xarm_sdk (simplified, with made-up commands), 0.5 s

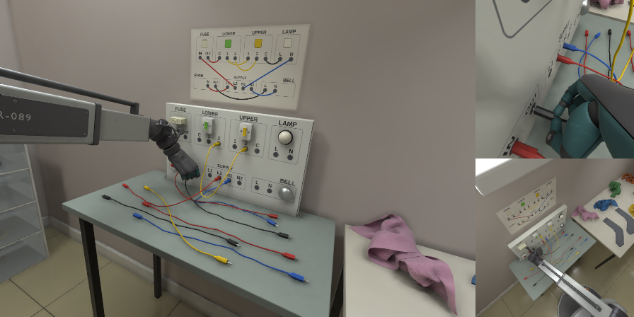R 724 264 841, 35 36 -87, 30 -92 -26, 0, tips 15 39 103, 19 55 103, 7 32 70, -8 28 65, -17 31 56. Base. Camera 239 -446 1191, 70 65 -29, 70 -71 8
arm.set_servo_cartesian([723.7, 264.0, 841.3, -163.1, -25.1, 10.6])
arm.set_gripper_position(0)
arm.move_thumb(14.9, 39.2, 102.9)
arm.move_index(19.4, 54.7, 102.8)
arm.move_middle(6.8, 32.2, 70.4)
arm.move_ring(-8.0, 28.3, 64.5)
arm.move_little(-17.1, 31.1, 56.5)
base.move(0.0, 0.0, 0.0)

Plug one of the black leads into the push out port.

arm.set_servo_cartesian([727.2, 266.4, 841.1, -163.2, -25.1, 10.9])
arm.set_gripper_position(5)
arm.move_thumb(18.9, 51.2, 95.9)
arm.move_index(22.5, 42.7, 94.8)
arm.move_middle(6.7, 32.2, 70.2)
arm.move_ring(-8.2, 28.4, 63.2)
arm.move_little(-15.9, 31.2, 57.9)
base.move(0.2, 0.1, 0.0)
